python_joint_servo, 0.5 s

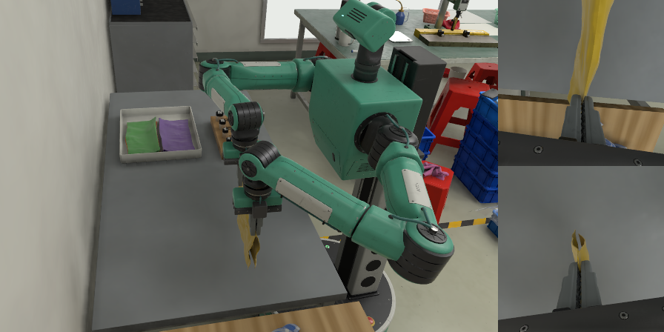R joints 94 -2 -82 93 -85 98 11, 459 149 196, -2 -1 -100, -99 11 2, 3. L joints 97 69 -86 119 -81 99 135, 476 348 195, -3 -1 -100, -99 10 3, 2. Torso joints 566. Base. Camera 739 1104 938, -24 -79 -57, -97 25 6
right.servo_j([1.637, -0.028, -1.432, 1.615, -1.484, 1.708, 0.192])
right.gripper.move(0.003)
left.servo_j([1.698, 1.208, -1.495, 2.077, -1.412, 1.729, 2.352])
left.gripper.move(0.002)
torso.move(0.566)
base.move(0.000, 0.000, 0.000)

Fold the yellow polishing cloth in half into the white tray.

right.servo_j([1.636, -0.018, -1.430, 1.627, -1.484, 1.706, 0.193])
right.gripper.move(0.000)
left.servo_j([1.702, 1.199, -1.495, 2.080, -1.412, 1.734, 2.364])
base.move(-0.001, -0.023, 0.000)
